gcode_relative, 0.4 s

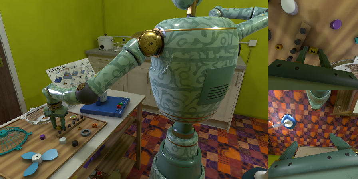R 234 -399 402, 0 0 -100, 57 82 1, 110. L 304 626 23, 0 0 -100, 57 82 0, 40. Base. Camera -585 618 573, 82 -42 -38, -46 -89 0

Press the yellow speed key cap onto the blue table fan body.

T2 G91 G1 X0.1 Y-0.2 Z-0.3 A0.0 B0.0 C0.0 S0.0
